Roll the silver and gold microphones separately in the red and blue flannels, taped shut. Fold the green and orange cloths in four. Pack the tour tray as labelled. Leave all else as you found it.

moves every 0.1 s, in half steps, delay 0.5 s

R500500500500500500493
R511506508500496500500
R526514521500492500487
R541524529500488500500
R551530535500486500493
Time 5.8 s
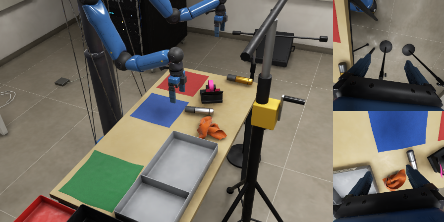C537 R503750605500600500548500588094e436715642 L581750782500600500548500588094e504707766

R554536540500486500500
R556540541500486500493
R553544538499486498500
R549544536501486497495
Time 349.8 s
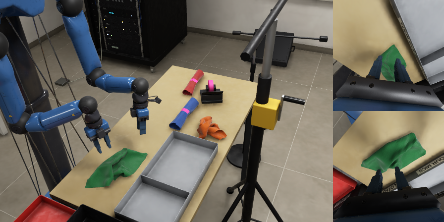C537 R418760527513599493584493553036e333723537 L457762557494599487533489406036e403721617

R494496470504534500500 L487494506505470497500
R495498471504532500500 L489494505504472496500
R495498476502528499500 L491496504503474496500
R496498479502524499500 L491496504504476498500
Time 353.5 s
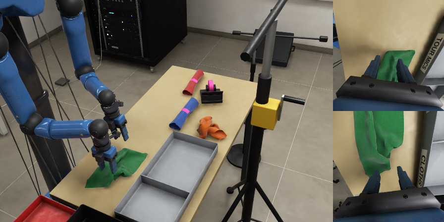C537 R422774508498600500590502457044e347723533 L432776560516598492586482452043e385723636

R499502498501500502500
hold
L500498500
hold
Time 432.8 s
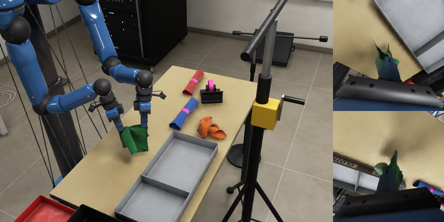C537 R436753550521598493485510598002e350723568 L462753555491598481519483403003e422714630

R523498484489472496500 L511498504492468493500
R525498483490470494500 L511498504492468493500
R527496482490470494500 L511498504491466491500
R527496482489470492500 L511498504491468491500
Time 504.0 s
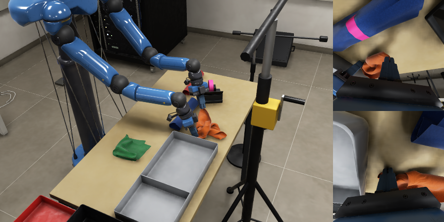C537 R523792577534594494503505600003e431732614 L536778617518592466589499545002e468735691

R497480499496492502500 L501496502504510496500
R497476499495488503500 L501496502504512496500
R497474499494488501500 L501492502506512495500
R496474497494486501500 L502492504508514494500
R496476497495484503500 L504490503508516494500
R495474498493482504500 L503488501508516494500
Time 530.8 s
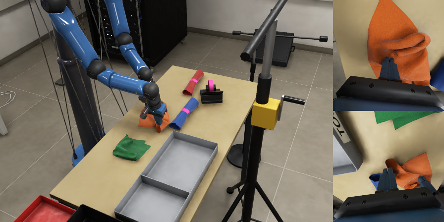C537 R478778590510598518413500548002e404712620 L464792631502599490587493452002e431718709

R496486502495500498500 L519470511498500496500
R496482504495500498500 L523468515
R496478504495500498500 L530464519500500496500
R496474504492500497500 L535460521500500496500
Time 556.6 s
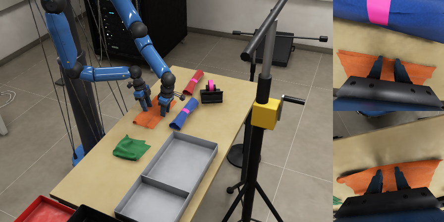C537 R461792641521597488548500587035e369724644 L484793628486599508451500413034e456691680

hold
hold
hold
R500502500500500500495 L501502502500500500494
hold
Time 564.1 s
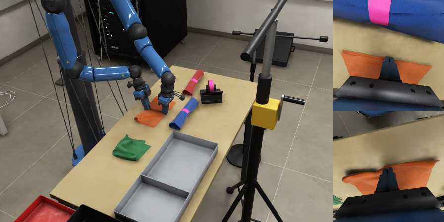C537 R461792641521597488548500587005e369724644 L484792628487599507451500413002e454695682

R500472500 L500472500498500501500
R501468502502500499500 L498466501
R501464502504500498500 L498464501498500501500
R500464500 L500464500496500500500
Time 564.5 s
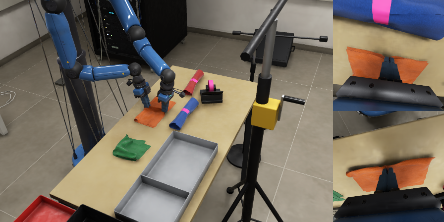C537 R460788641521597488548500588004e369724644 L484787628487599507451500413002e452699686

R500466500502500499500 L500466500
R500466500502500499500 L500466500498500501500
R499466498502500499500 L501466502498498501500
R501466497504498498500 L501468502497496499500
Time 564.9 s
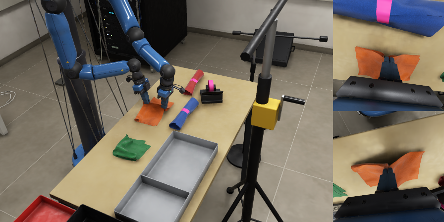C537 R461781641522597489548499588002e368724644 L484781628486599506451499413002e450702689

R499466498504494498500 L501466502497494499500
R498464496502492499500 L502464504498494501500
R500464496502492499500 L504464503496492502500
R500466496502490499500 L504466503498490501500
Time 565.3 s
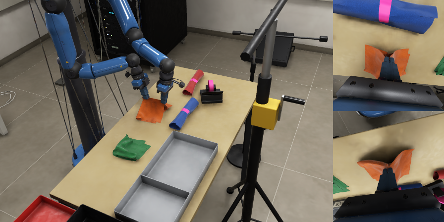C537 R461774641522597491548497587002e368724644 L484774628486599504451497413002e448705692

R500470496500490500500 L504470503498490501500
R500472496500492500500 L504474503498492501500
R500478496502492499500 L502478504500492500500
R501484497502494499500 L501484502500494500500
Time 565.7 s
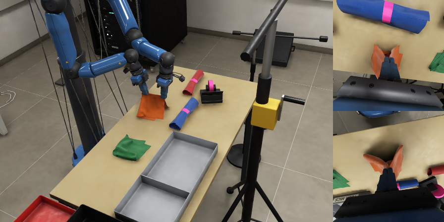C537 R460765640524597494544494589002e368724644 L485765629486599501455495411002e448707694

L500492500
hold
hold
hold
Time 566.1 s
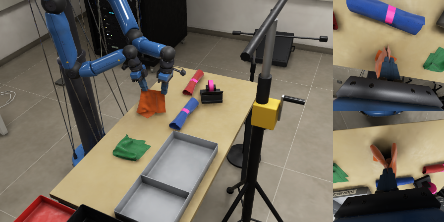C537 R461759639525597497538494592002e369724644 L485759629486599499462493408002e448707695

hold
hold
hold
hold
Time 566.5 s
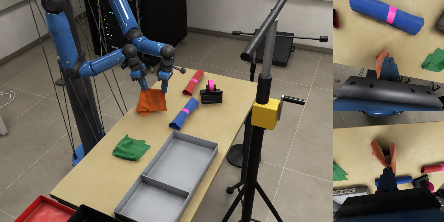C537 R461757639525597498536493593002e370724644 L486757629486599498464493407002e448707696

hold
hold
hold
hold
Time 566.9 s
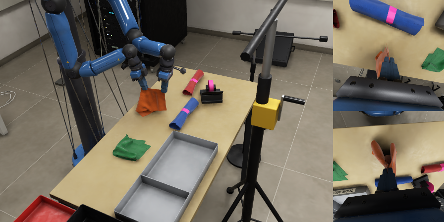C537 R461757639525597498536493593002e370724644 L486757629486599498464493407002e448707695

hold
hold
hold
hold
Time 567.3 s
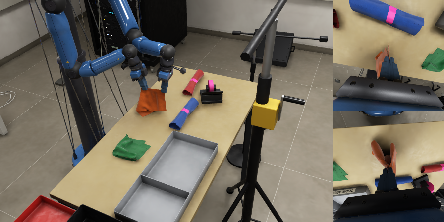C537 R461757639525597498536493593002e370724644 L486757629486599498464493407002e448707695

hold
hold
hold
hold
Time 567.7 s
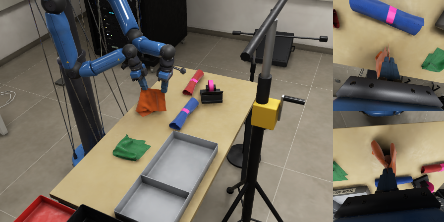C537 R461757639525597498536493593002e370724644 L486757629486599498464493407002e448707695

hold
hold
hold
hold
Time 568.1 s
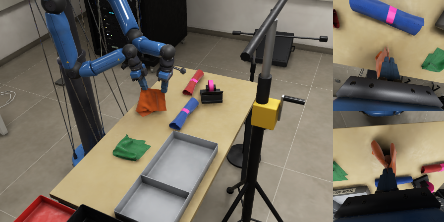C537 R461757639525597498536493593002e370724644 L486757629486599498464493407002e448707695

R500498500500498500510
R500498500500498500508
R498500501500500500500
R498500501
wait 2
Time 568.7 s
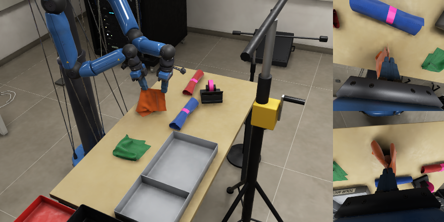C537 R461757639525597498536493593002e370724644 L486757629486599498464493407002e448707695

R500500500500500500510
hold
hold
hold
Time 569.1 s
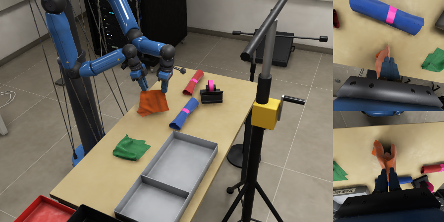C537 R460757639525597498536493593010e369724644 L486757629486599498464493407002e448707695

R500498500500500500504
R498494501
R496490502500500500504
R492486502
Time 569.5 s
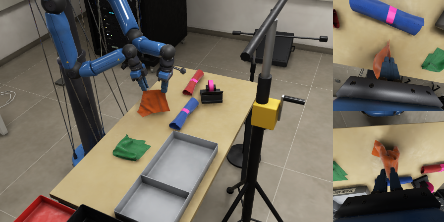C537 R460757639525597498536493593020e369724644 L486757629486599498464493407002e448707695

R488484504
R487486500497502499500
R485490496495502498503 L500498500500498500500
R481492489494504496500 L501494502499496498500
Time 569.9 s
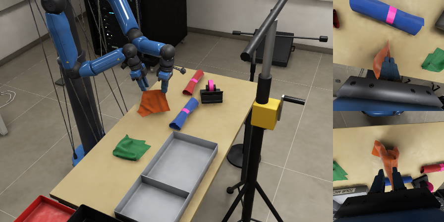C537 R460756639525597498536493593028e370724644 L486757629486599498464493407002e448707695

R476492483491506496500 L501490502498494496500
R474494479488506495500 L502484504498488492500
R474494479487506493503 L503476505499482489500
R476496479489506492500 L504470507500478487500
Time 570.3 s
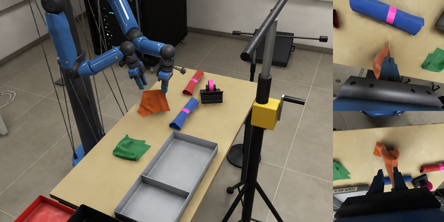C537 R458753639525597496537494593031e368724644 L486757629486599498464493407002e448707695

R478496479491504491500 L505466506500476487500
R483498479492502493500 L504468504499474489500
R487500482494502492500 L504470504497476490500
R487500482495502489500 L504474504498476492500
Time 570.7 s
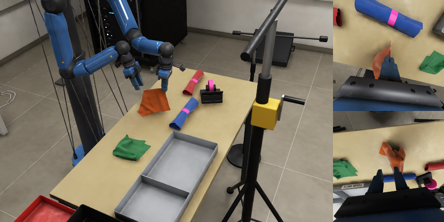C537 R453752635529595488540499592034e362724644 L486754630490599496470494405002e447708697

R487498482495500489500 L503478505496476493500
R487500484494500492500 L500478504495476494500
R487500484493500490500 L500478504496476496500
R489498483495500489500 L501478502496476496500
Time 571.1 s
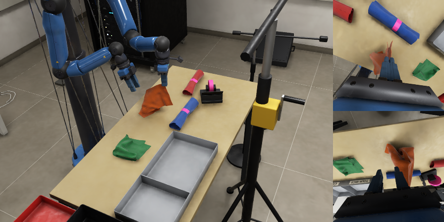C537 R448751631534592481543503590034e353723644 L487747631501600495488495401002e444710698

R490500485496500491500 L501478502493474495500
R491500487496500491500 L501478502493472495500
R492500488495500489503 L500478504493472495500
R494500492496500491500 L500480504491472496500
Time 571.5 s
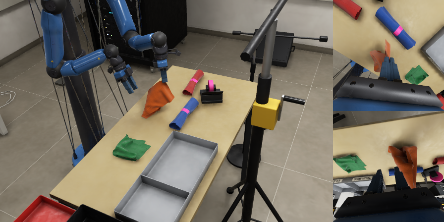C537 R445751627541588477543504590034e346722645 L488742632507599492507492401002e443712700

R497498495495500494500 L500480504489472496500
R498498496495500494500 L502480504489472496500
R501500497496500493503 L501480502491472496500
R502500499496500493500 L499482503492472497500
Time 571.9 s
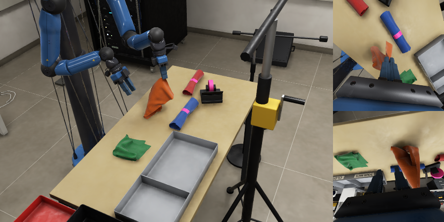C537 R443751623547584474544504590034e339720646 L488737633513599489526486404002e442712701

R499500498496500493500 L499484503490472498500
R499500498497500495500 L501490502493482499500
L500494500497494499500
L500498500
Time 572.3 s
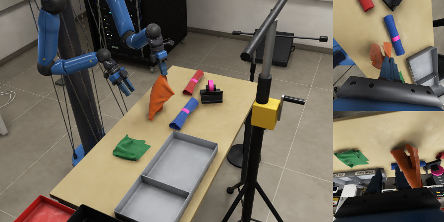C537 R443751622552580471544504590037e334718647 L488733634519597485546478414002e440714702

hold
hold
L500498500500498500500
R500500500498500496500 L499494503496488500500
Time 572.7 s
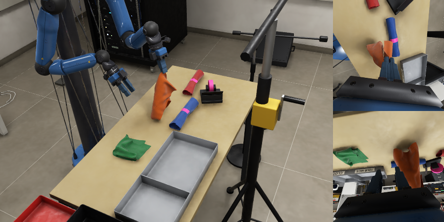C537 R443751622555577469544504590037e331717647 L488730634523596483559473424002e439714703

R500500500497500495500 L499488503491478500500
R499500498497500495500 L499486503490474498500
R500500500497500495500 L499488503491474500500
R500500500497500495500 L499490503492474502500
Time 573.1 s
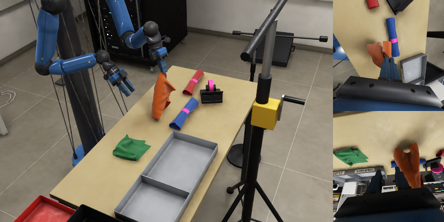C537 R443751622555577469544504590037e331717647 L488730634523596483559472424002e439714703

R502498499497500495500 L502490504492474502500
L502492504490474503500
R500500500499500498500 L499492503490472503500
L499490503489472501500
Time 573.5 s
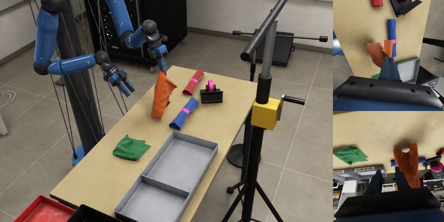C537 R443751622558575468544504590037e330716646 L488728634526595481568469434002e438715704

L499490503489472501500
L499492503490472503500
L501492502488472504500
L501492502488470504500
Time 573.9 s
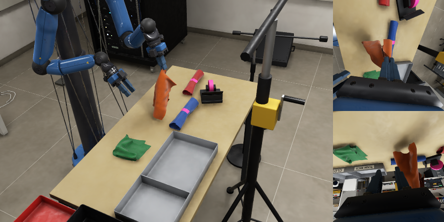C537 R443751622560572466544504589037e328716646 L488726635528594480582466454002e438715704

L501492502488470504500
L499494503488470504500
L499494503490470503500
L499494503490472503500
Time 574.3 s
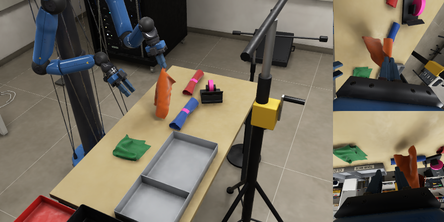C537 R443751622561572466544505589037e328716646 L488724636531593479590464476002e437715705

L499494503488472504500
L501496502488472504500
L501496502491472504500
L499496503491472504500
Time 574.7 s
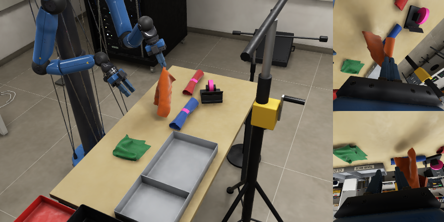C537 R443751622561572466544505589037e328716646 L488722636534592478594466501002e437716705

L501498502491474504500
L501498502491474504500
L499498503489470505500
L499498503487468504500
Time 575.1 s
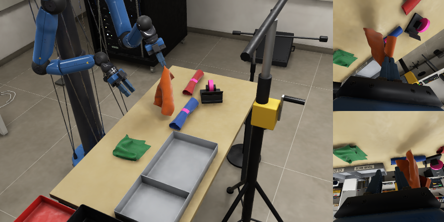C537 R443751622561572466544505589037e328716646 L488721637536591478593469521002e436716705

L499498503487468506500
L498498501487468506500
L500498500486468507500
L501498502486468507500
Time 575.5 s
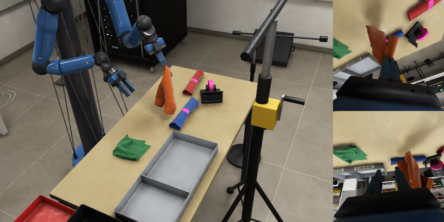C537 R443751622561572466544505589037e328716646 L488721637537591480586475545002e436716705

L501498502486470507500
L498500501487472506500
L498500501490476507500
L500500500492482506500
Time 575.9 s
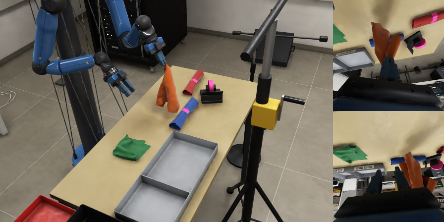C537 R443751622561572466544505589037e328716646 L488721637538590480573484567002e436716705

L500498500495486503500
L500498500496492502500
hold
hold
